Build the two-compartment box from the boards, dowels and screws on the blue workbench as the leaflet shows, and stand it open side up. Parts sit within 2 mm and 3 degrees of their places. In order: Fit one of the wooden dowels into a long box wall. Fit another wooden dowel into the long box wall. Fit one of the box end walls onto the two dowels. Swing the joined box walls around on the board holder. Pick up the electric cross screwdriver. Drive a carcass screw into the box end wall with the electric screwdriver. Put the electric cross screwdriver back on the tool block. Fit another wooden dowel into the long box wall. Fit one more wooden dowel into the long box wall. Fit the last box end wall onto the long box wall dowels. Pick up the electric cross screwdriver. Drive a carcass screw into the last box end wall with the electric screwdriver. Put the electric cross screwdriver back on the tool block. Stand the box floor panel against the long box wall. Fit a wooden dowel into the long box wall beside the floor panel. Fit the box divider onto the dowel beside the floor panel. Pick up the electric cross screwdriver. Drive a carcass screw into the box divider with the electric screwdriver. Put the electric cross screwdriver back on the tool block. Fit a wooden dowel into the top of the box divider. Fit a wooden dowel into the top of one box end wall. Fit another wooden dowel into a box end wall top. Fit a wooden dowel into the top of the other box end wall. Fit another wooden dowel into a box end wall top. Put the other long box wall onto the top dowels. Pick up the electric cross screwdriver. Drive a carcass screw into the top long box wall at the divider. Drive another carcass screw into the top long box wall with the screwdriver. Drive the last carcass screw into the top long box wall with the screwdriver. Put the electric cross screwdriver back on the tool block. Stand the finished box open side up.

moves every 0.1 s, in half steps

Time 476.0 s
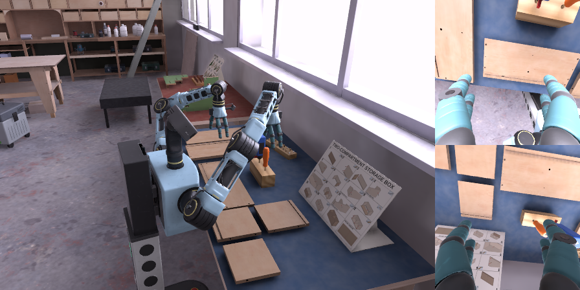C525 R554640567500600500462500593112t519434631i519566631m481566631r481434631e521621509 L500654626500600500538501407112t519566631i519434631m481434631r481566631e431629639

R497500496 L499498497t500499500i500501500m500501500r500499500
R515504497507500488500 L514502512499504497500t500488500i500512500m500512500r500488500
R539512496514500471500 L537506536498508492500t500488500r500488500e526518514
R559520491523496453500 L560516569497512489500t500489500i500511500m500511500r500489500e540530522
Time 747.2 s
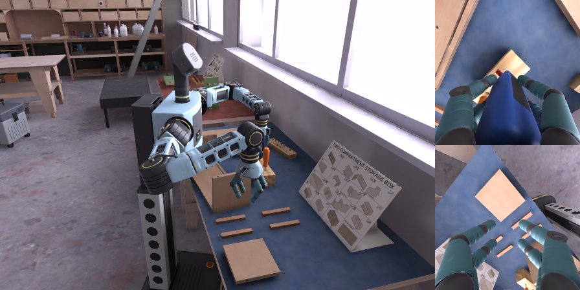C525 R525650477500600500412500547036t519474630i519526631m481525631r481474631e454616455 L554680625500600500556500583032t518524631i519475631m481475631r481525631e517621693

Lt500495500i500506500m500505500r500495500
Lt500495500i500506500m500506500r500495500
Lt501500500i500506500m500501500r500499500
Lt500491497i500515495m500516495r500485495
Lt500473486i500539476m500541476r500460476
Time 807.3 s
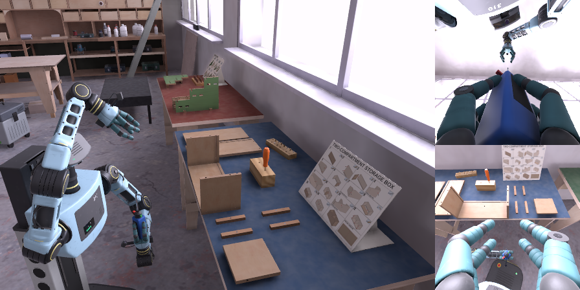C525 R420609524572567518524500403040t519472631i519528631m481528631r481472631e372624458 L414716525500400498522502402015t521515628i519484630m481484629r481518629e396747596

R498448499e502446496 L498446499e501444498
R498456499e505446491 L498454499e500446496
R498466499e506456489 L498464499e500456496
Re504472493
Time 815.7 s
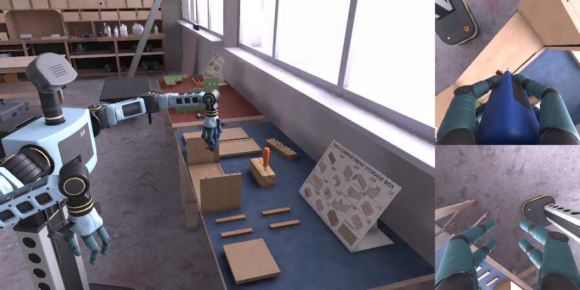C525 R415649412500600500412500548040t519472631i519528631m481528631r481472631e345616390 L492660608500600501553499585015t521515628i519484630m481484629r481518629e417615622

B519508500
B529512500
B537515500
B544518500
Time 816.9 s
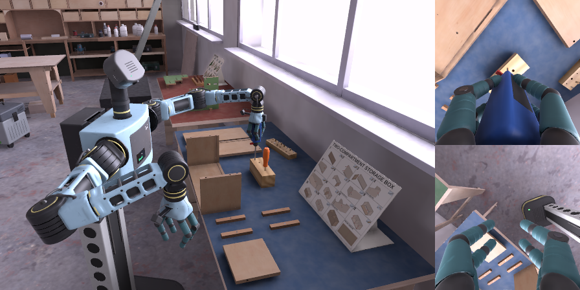C525 R473649426500600500412500548040t519472631i519528631m481528631r481472631e400616404 L549660623500600501553499585015t521515628i519484630m481484629r481518629e471615637

B525510501
L493494496 B515506500
hold
hold
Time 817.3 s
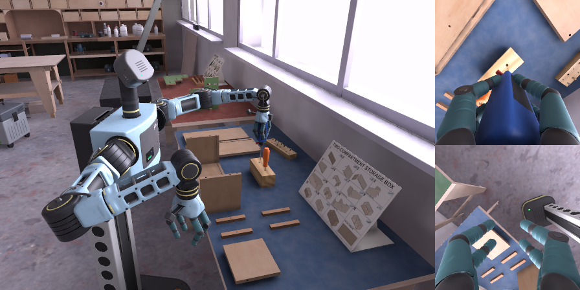C525 R478649428500600500412500547040t519472631i519528631m481528631r481472631e408617406 L555660624500600501553499585015t521515628i519484630m481484629r481518629e479615639

hold
hold
hold
hold
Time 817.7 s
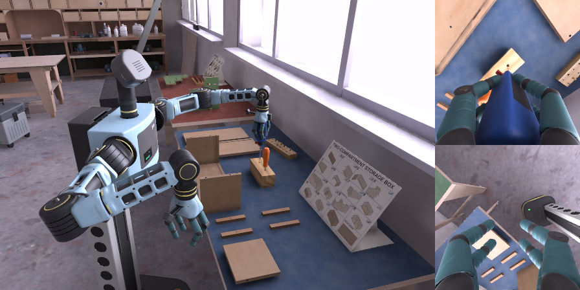C525 R478649428500600500412500547040t519472631i519528631m481528631r481472631e408616406 L554660624500600501553499585015t521515628i519484630m481484629r481518629e479616638

hold
hold
hold
hold
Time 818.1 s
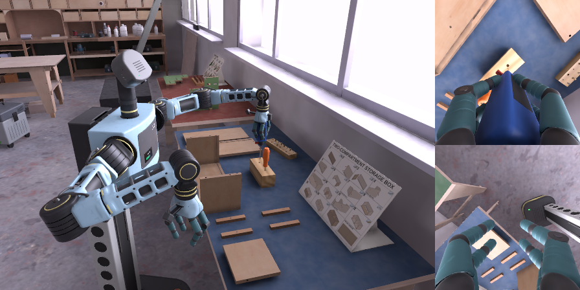C525 R478649428500600500412500547040t519472631i519528631m481528631r481472631e408616406 L554660624500600501553499585015t521515628i519484630m481484629r481518629e479616638

hold
hold
hold
hold
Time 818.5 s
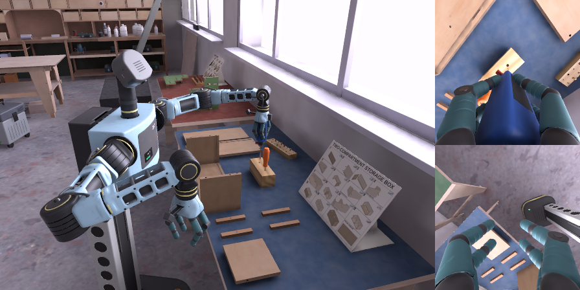C525 R478649428500600500412500547040t519472631i519528631m481528631r481472631e408616406 L554660624500600501553499585015t521515628i519484630m481484629r481518629e479616638

hold
hold
L497496501
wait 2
L496510500502506501500
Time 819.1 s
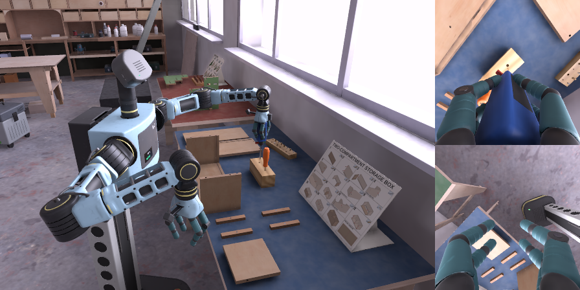C525 R478649428500600500412500547040t519472631i519528631m481528631r481472631e408616406 L554660624500600501553499585015t521515628i519484630m481484629r481518629e479615638

L495522502501510503500t497463472i501551446m501550446
L495532502501510503500
L496532503
L497530501
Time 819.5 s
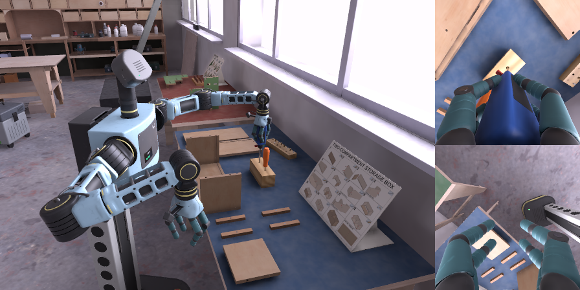C525 R478649428500600500412500547040t519472631i519528631m481528631r481472631e408616406 L554664624499600501557500582015t521515628i519484630m481484629r481518629e479617638

L497532501
L496544500
L496556500
L497556501
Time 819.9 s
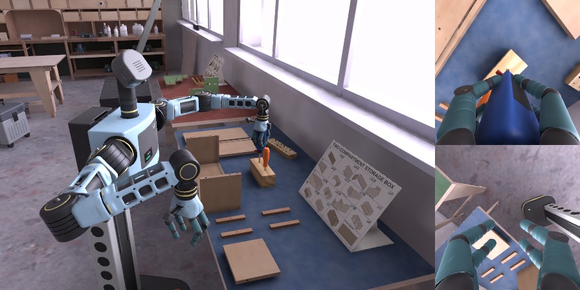C525 R478649428500600500412500547040t519472631i519528631m481528631r481472631e408616406 L554673624499600501557500582015t521515628i519484630m481484629r481518629e479619638

L497546501
L498534499
L496524500
hold
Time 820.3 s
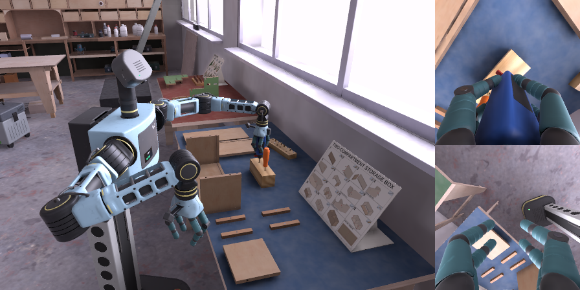C525 R478649428500600500412500547040t519472631i519528631m481528631r481472631e408616406 L554680624499600501557500582015t521515628i519484630m481484629r481518629e479622638

L497504501
hold
hold
hold
R512500529505488491500t499505500i500495500m500495500r500505500 L497498501t498470481i501545464m501545464r501454465
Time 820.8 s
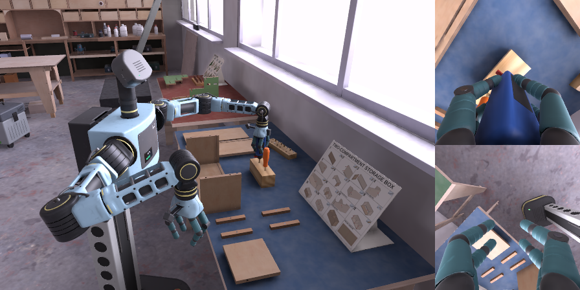C525 R478649428500600500412500547040t519472631i519528631m481528631r481472631e408616406 L554680624499600501557500582015t521515628i519484630m481484629r481518629e479622638

R526500562509476480500 Lt499489495i500519491m500519491r500481492
R542502598515462469500t500501500i500499500m500498500r500502500 Lt500501500i500499500m500499500r500501500
R553502620517454461500t500511496i500483495m500482494r500517494 Lt500503500i500497500m500497500r500503500
R558502632518450458500t500501500i500499500m500499500r500501500 Lt500504500i500496500m500496500r500504500
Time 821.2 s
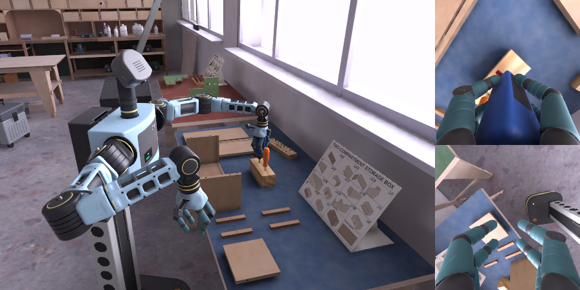C525 R484650440513599506406510532028t519478630i519522630m481521630r481479630e410615406 L554680624499600501557500582021t521518629i519481630m481481630r481521630e479622638

R561502638519446456500 L499492502t499519502i500481501m500481501r500518501
R560504640522446455500 L498464499t498523501i500477500m500478500r500521500
R562504641523444453500 L498428499t498516501i500483500m500483500r500515500
R562502641523446453500e551470507 L496388498t498505500i500494500m500493500r500505500
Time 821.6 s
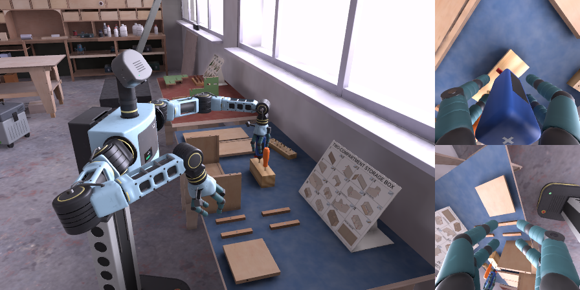C525 R494650460529594520404528509029t518478631i519522631m481522631r481478631e417611406 L554677625499600501557499582057t520537630i519464631m481465630r481537631e479621638

R560502640523446453500 L495362497500504500500t499495501i500505501m500504501r500495501
R561502638523446453500 L494356490497518494500t499486499i500521498m500521498r500479498
R563504639523444453500 L493364483493536487500t500496500i500504500m500505500r500496500
R564504637523444453500 L491378475491552484500t500484497i500523494m500523495r500477494
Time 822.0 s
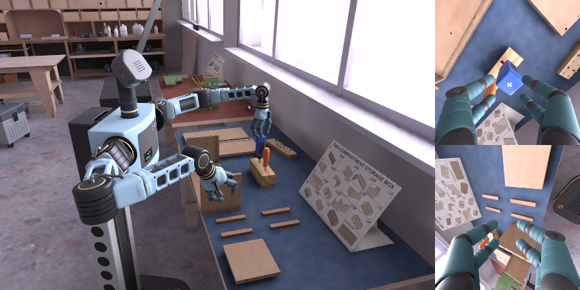C525 R505651483541581541415550485030t518477631i519523631m481523631r481477631e429606409 L554656624501600501561499579043t518530630i519471631m481471630r481529631e478614639

R563504639523446453500 L490394465490562481500t500503501i500494501m500494501r500506501
R564502637523446453500e603504545 L491410454491566479500i500493501r500507501
R563504635523448453500e606516553 L492426439489570478500
R558502623521452457500 L497448418487570482500
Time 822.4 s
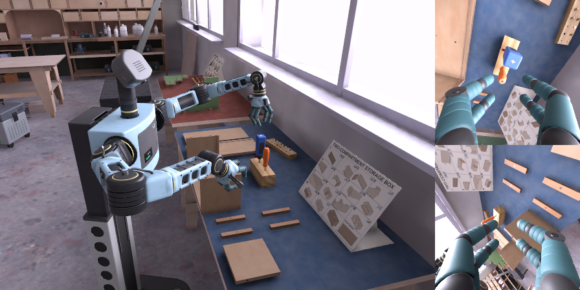C525 R518651509542563566441574468030t518477631i519523631m481523631r481477631e445605415 L553638617512599492586493550046t518532631i519469631m481469631r481531631e477610640

R551502607518460462500 L502468396485570485500
R539502583515468469500 L503496374482566490500
R529502559512478477500 L501518357477562497500e533506464
R516500534508486486500 L489536348472556505500e539516458
